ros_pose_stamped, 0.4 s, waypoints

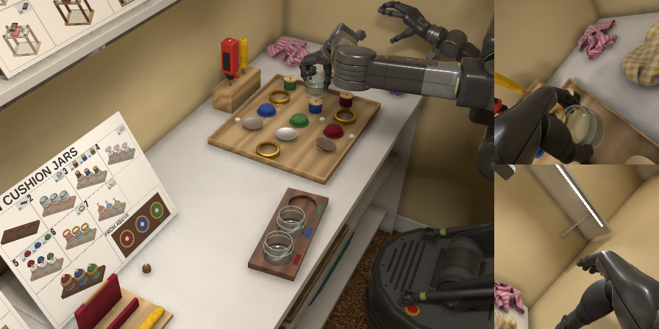R 412 -323 181, 89 -22 -41, 44 9 90, 96, tips 15 -12 123, 21 106 124, 4 106 125, -13 107 122, -28 104 102. L 555 -53 71, 0 0 -100, -91 40 0, 63, tips 15 -8 124, 24 -85 125, 6 -86 125, -10 -41 57, -21 -40 52. Base. Camera 43 1491 1025, 34 -70 -63, -90 -44 0
right_pose: {position: {x: 0.4120, y: -0.3229, z: 0.1812}, orientation: {x: 0.608, y: 0.578, z: 0.291, w: 0.459}}
right_gripper: {position: 0.0960}
right_thumb: {thumb_x: 0.0149, thumb_y: -0.0121, thumb_z: 0.1230}
right_index: {index_x: 0.0211, index_y: 0.1057, index_z: 0.1242}
right_middle: {middle_x: 0.0040, middle_y: 0.1064, middle_z: 0.1253}
right_ring: {ring_x: -0.0125, ring_y: 0.1067, ring_z: 0.1216}
right_little: {little_x: -0.0282, little_y: 0.1044, little_z: 0.1022}
left_pose: {position: {x: 0.5548, y: -0.0533, z: 0.0710}, orientation: {x: -0.546, y: 0.838, z: 0.001, w: 0.001}}
left_gripper: {position: 0.0627}
left_thumb: {thumb_x: 0.0154, thumb_y: -0.0078, thumb_z: 0.1244}
left_index: {index_x: 0.0239, index_y: -0.0852, index_z: 0.1252}
left_middle: {middle_x: 0.0060, middle_y: -0.0857, middle_z: 0.1253}
left_ring: {ring_x: -0.0096, ring_y: -0.0409, ring_z: 0.0573}
left_little: {little_x: -0.0213, little_y: -0.0400, little_z: 0.0522}
base: {forward: 0.0000, left: 0.0000, turn_left: 0.000}

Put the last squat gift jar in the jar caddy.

right_pose: {position: {x: 0.4116, y: -0.3225, z: 0.1815}, orientation: {x: 0.608, y: 0.578, z: 0.291, w: 0.459}}
right_thumb: {thumb_x: 0.0149, thumb_y: -0.0120, thumb_z: 0.1231}
right_index: {index_x: 0.0211, index_y: 0.1056, index_z: 0.1243}
right_ring: {ring_x: -0.0126, ring_y: 0.1067, ring_z: 0.1216}
left_pose: {position: {x: 0.5338, y: 0.0173, z: 0.1079}, orientation: {x: -0.546, y: 0.838, z: 0.001, w: 0.001}}
left_gripper: {position: 0.0477}
left_thumb: {thumb_x: 0.0169, thumb_y: -0.0302, thumb_z: 0.1215}
left_index: {index_x: 0.0228, index_y: -0.0732, index_z: 0.1243}
left_middle: {middle_x: 0.0060, middle_y: -0.0748, middle_z: 0.1230}
left_ring: {ring_x: -0.0103, ring_y: -0.0425, ring_z: 0.0558}
left_little: {little_x: -0.0215, little_y: -0.0414, little_z: 0.0507}
